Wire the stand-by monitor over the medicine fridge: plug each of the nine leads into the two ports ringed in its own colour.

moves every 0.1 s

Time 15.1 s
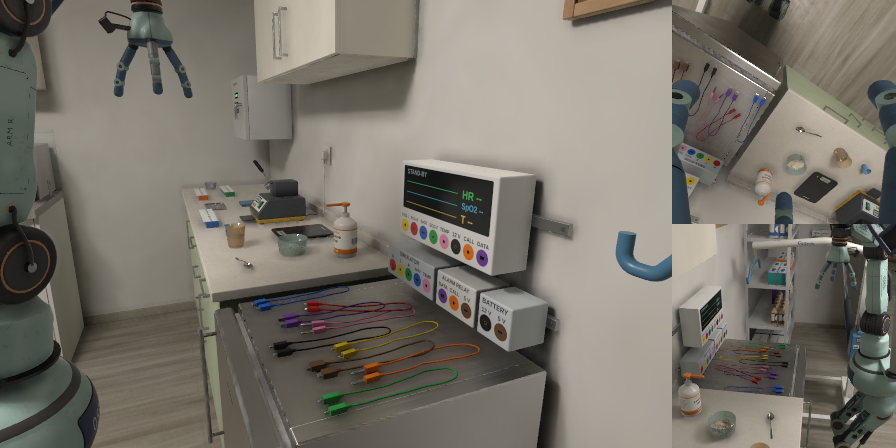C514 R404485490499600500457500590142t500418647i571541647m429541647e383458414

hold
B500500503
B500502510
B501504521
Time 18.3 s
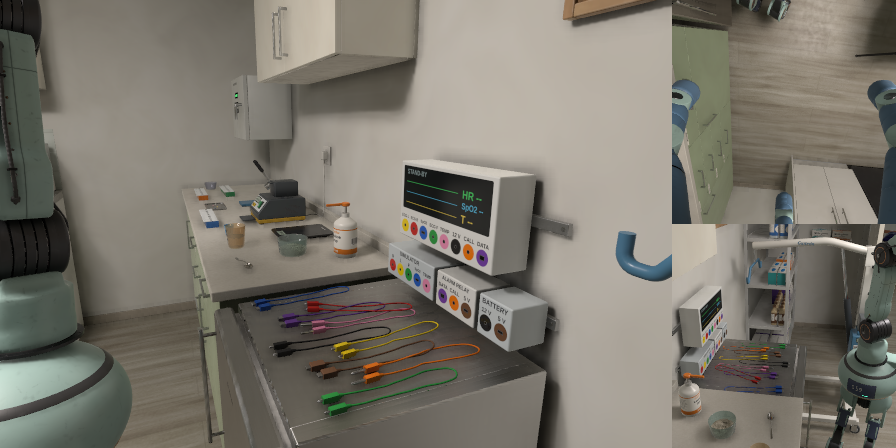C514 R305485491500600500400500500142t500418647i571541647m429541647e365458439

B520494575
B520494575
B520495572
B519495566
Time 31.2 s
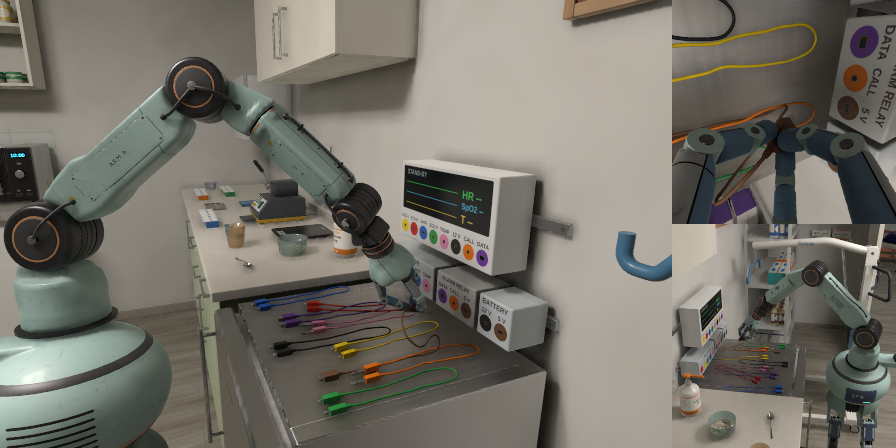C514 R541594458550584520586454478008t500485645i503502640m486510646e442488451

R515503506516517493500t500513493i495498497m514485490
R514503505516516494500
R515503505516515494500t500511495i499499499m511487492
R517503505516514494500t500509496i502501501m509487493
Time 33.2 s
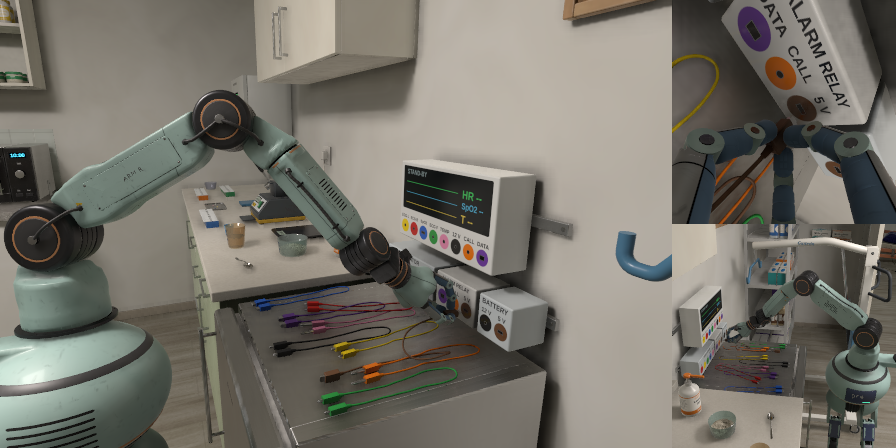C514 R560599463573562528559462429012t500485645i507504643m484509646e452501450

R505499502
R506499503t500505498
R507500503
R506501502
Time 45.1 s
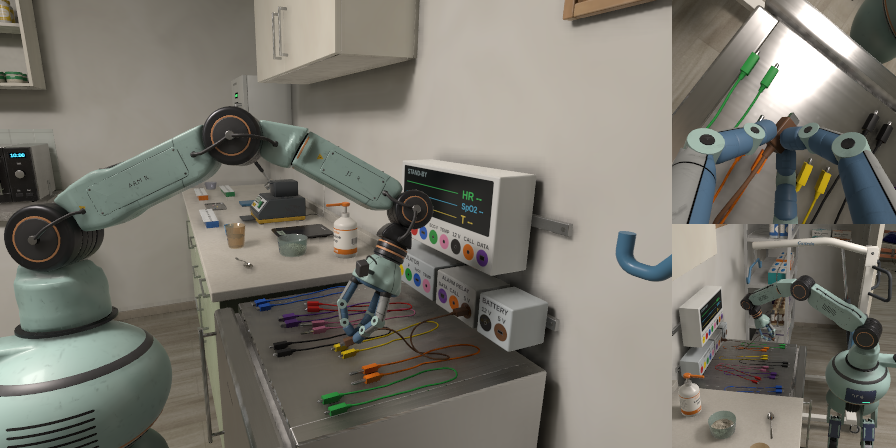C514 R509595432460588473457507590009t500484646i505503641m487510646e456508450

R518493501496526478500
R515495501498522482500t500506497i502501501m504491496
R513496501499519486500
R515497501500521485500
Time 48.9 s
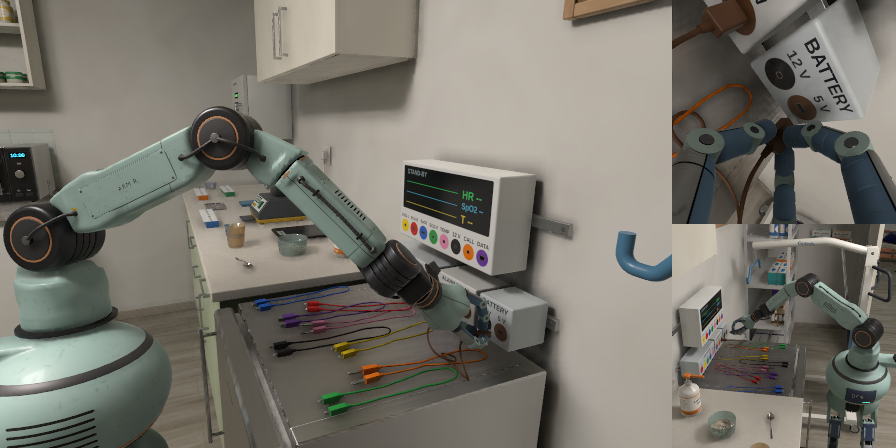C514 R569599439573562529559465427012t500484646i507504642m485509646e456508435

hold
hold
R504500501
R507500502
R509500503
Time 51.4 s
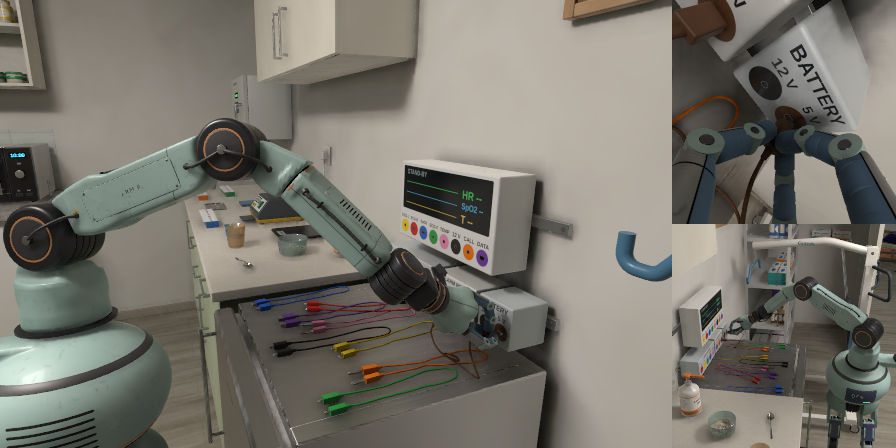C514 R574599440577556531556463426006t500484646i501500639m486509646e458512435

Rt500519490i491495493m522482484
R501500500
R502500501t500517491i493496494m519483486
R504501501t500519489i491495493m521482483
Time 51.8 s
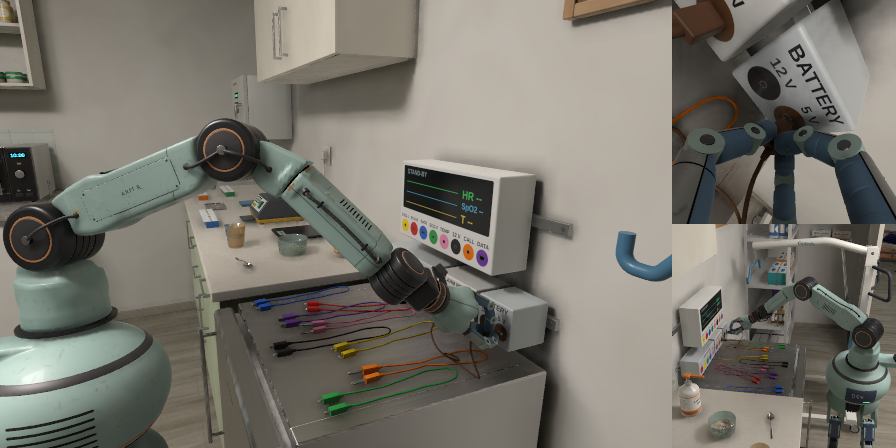C514 R574599440577556531556464426006t500484646i500500638m486508646e458513435

R505501502
R506501502
R507501503i493496495
R508501503
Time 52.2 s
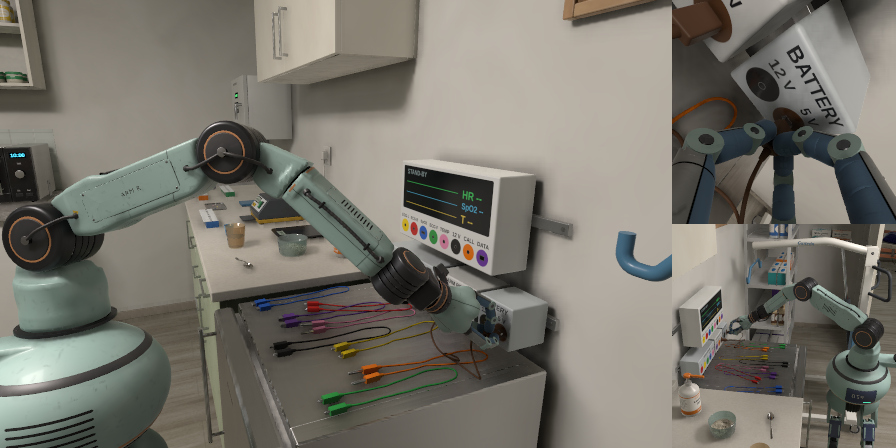C514 R575599440577557531557464426006t500484645i499499637m486508645e458514435

R509501503
R509502504
R509502504m524487484
hold
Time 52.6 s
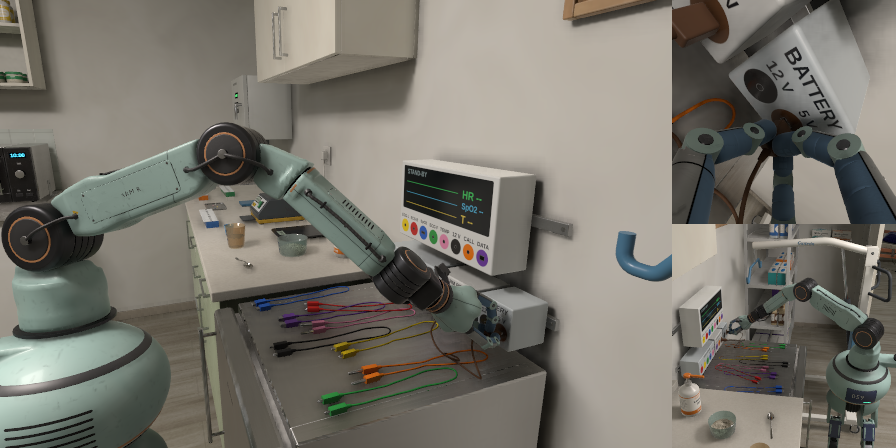C514 R576599441576557531557464426006t500484645i499499636m486508645e459514435

hold
hold
R504501501t500517492i496498499m521488487
R501500500t500512495i498499500m515491492
R501500500t500504498i499499499m505496497
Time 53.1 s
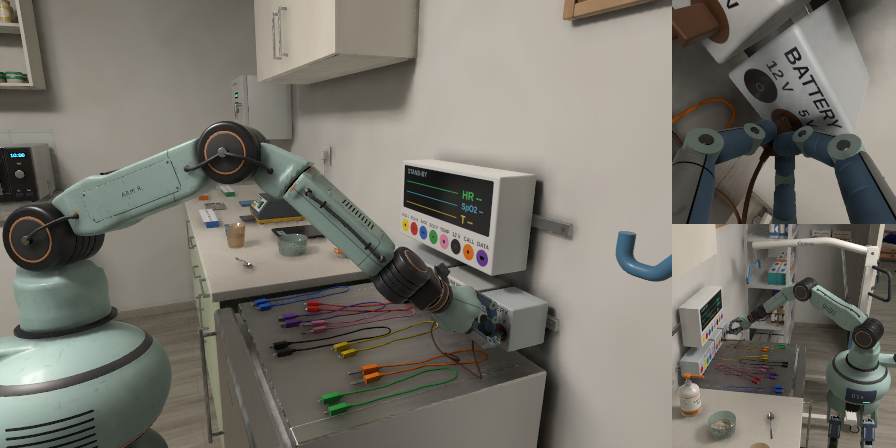C514 R576599440576557531557464426006t500484645i499499637m487509645e459513435

Rt500499500i500500499m499500500
Rt500497500i502501500m497501500
Rt500497500i503502500
hold
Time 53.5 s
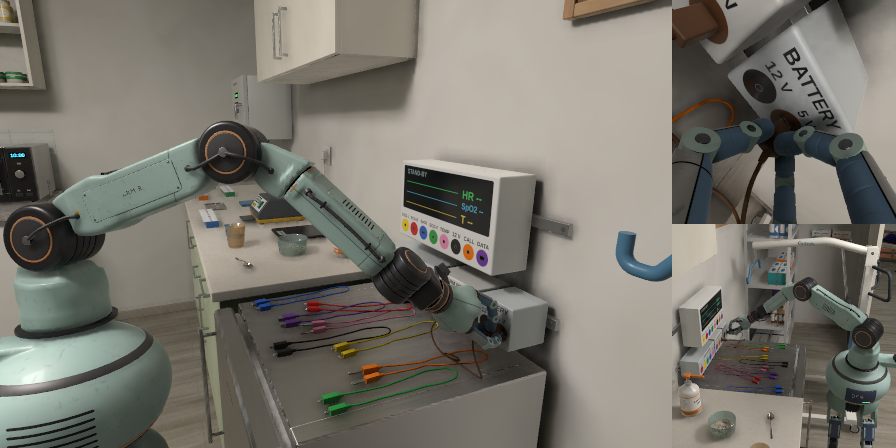C514 R576599441577556531556464426010t500481646i501500637m484510646e459514435

Ri502501500
Rt500500499
R498501500t500499500i507504504m499500500
R492502498498499498500i511507507m498500501
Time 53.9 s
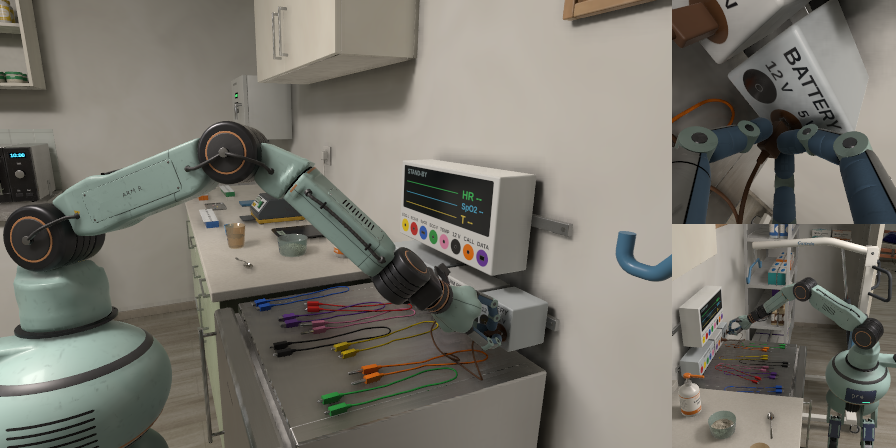C514 R576599441577556531556463426013t500480645i503502637m483510646e458513435

R487503496496497497500t500498501i511507507
R490503496497498498500
R496501498i504502502m499501500
Ri504502502
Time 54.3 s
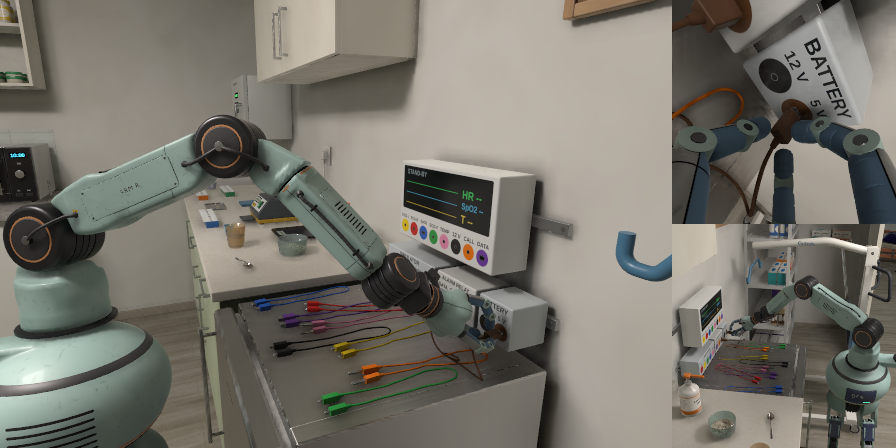C514 R572600439578555530557459429023t500479646i514508644m481510647e457511435

Rt500504500i500500502m504498500
hold
Ri498499501
Rt500504501i497498501m504497500
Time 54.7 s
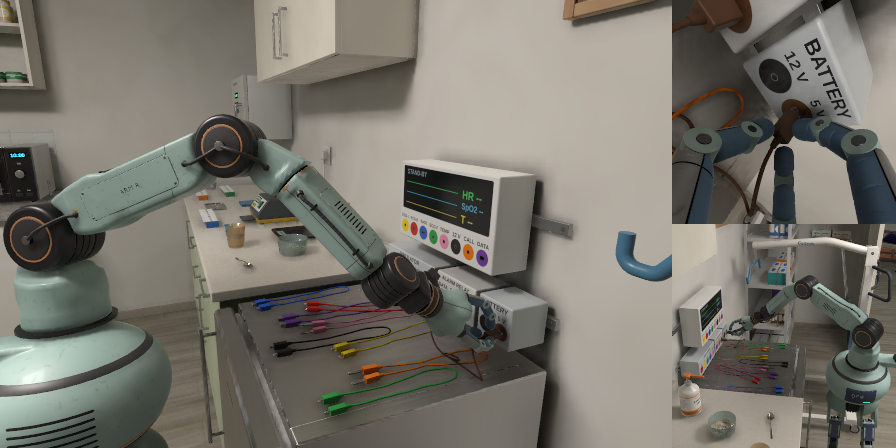C514 R572600439578555530557459429019t500482646i514508646m485509647e457511435

Rt500504500i496498500m504497500
Rt500504500i496498500m504497500
Rt500503500i496498500m501500500
Rt500503498i497498498m505498497
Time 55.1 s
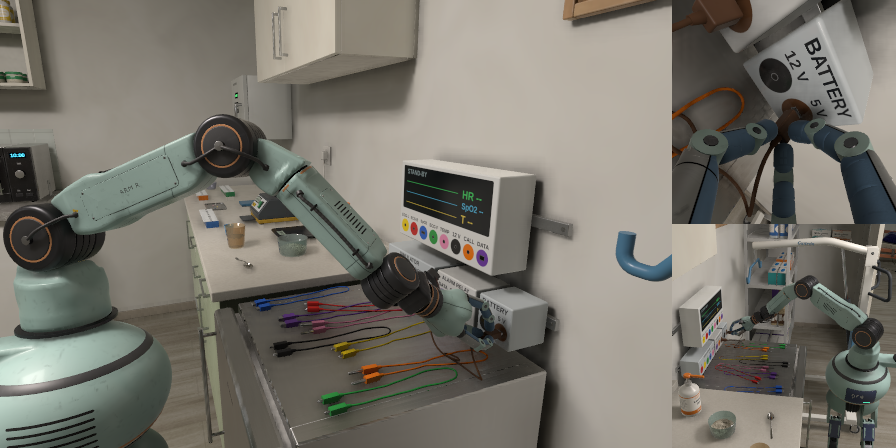C514 R572600439578555530557459429012t500485647i511507647m487507647e457511435

Rt500505497i494497496m508496495
R502500501
R503499501t500505499i496497498m506496497
R503499502m507496497
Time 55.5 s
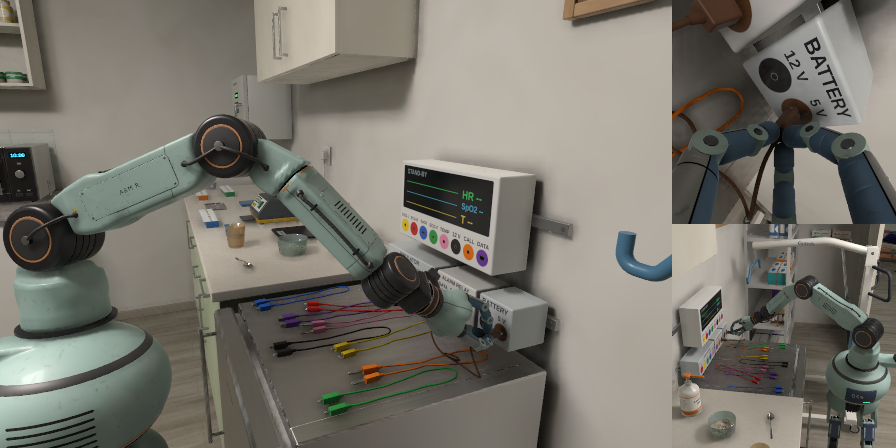C514 R572600439578555530557459429006t500487645i506504643m489506646e457511435

Rt500505499
hold
hold
R503500500
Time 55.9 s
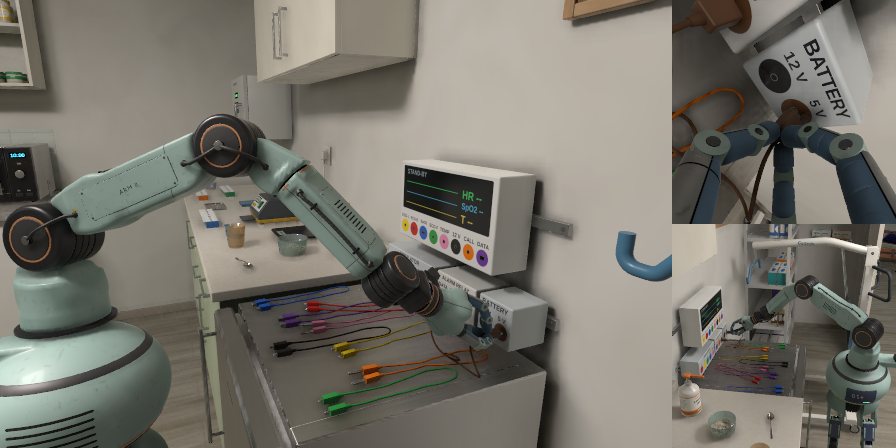C514 R572600439577556530557459429005t500487646i505503644m488506646e457511435

Rt500505498
R504500501
R506500502
R508501503
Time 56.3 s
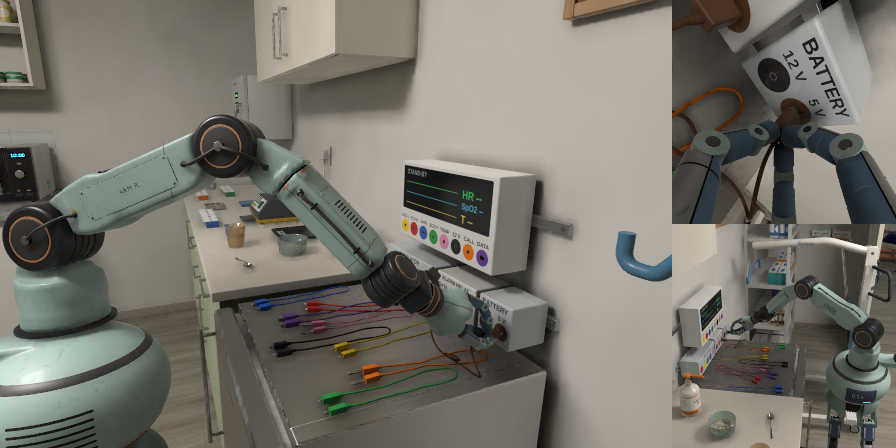C514 R572600439577556530557459429005t500487646i505503644m489506646e457511435

R510501504
R511501504
R511501504
R511501504500500499500t500507497i498499499m508496497
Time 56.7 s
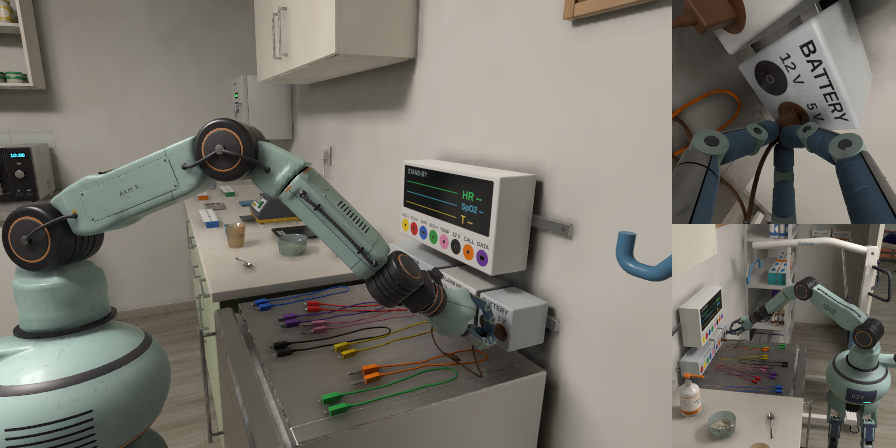C514 R573600439577556530557459429005t500486646i505503644m489506646e458513435

Rt500508497i497499498m509495496
Rt500508496i495498497m510494495
Rt500509496i494497497m511494494
Rt500510495i493497496m512493493
R507501504
Rt500512495i491496495m514492492
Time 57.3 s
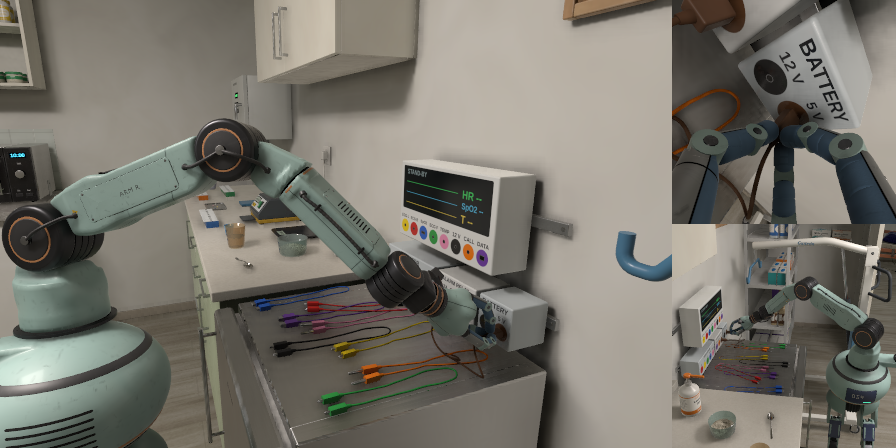C514 R573600439577556530557459429005t500486646i505502643m489506646e458513435

R504500502t500513494i490495494m515491491
R500500501500500500500
R500500500t500508496i496498497m509494494
Rt500497499i507504501m499500498
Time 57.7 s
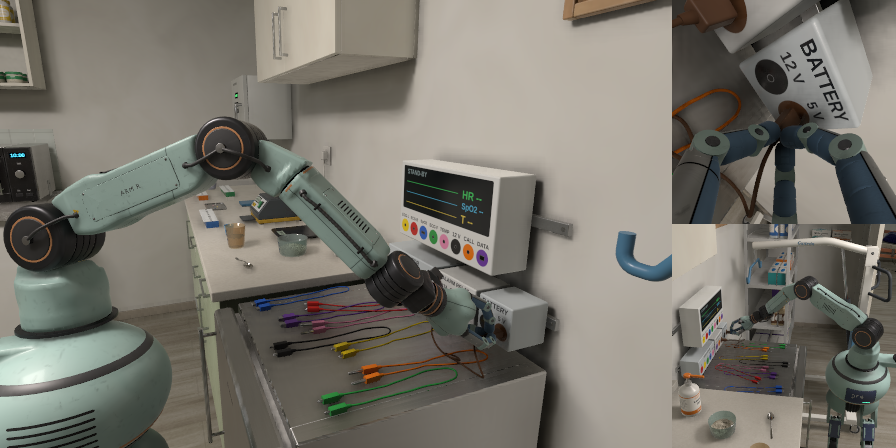C514 R573600439577556531558459429004t500487646i505503643m490507646e458512435

Rt500490501i514508503m491504500
Rt500489501i516510504m489505501
Rt500490502i511507503m490505502
Rt500496500i505503501m495503501
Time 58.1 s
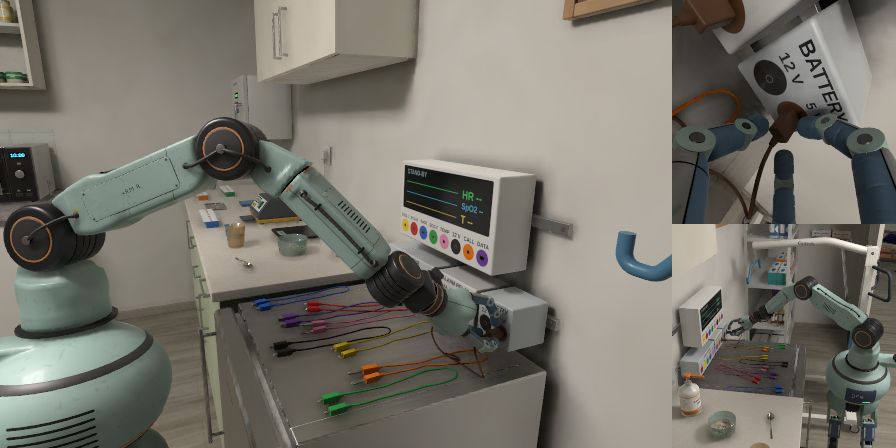C514 R573600439577556530557459429030t500476647i519511647m480511647e458512435

Rt500499500m499501500
R499499500t500501500
R496492499
R492484496499500501500t500501500
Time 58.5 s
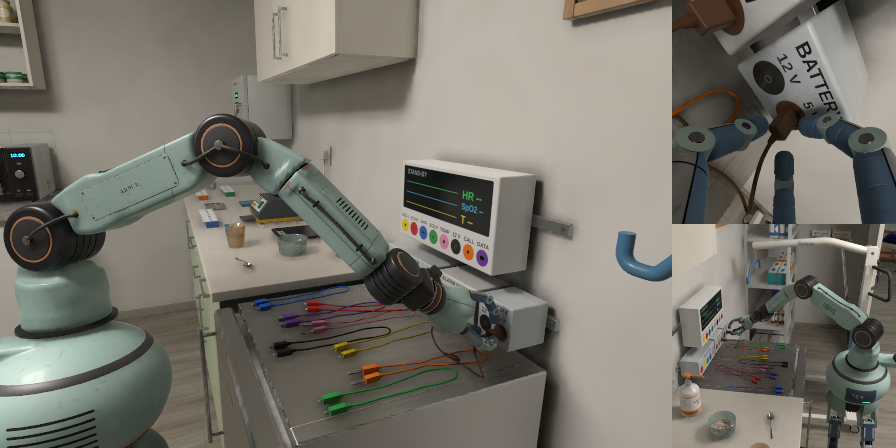C514 R572597439577556530558459429031t500476647i520512647m480512646e457511435

R482480492495498503500t500507497i491495496m508495496
R472481488490495506500t500502500i499499500m502499500
R470485487483489507500t500508497i490494496m509494496
R473491488478484508500t500514494i484490491m516491491
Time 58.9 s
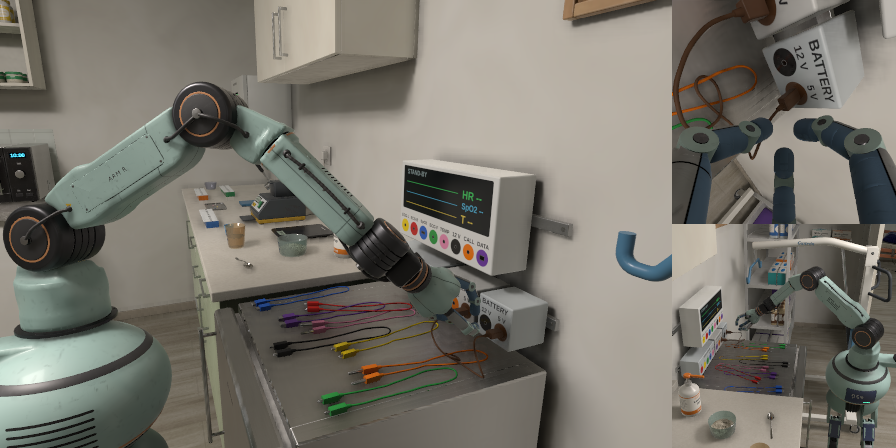C514 R561590434569567527568452445017t500482645i514508644m486508644e450499434

R476496488476481508500t500498501i503501501m498501501
R478498489475479508500t500494503m493504504
R479499489476477509500
R480500489477476510500
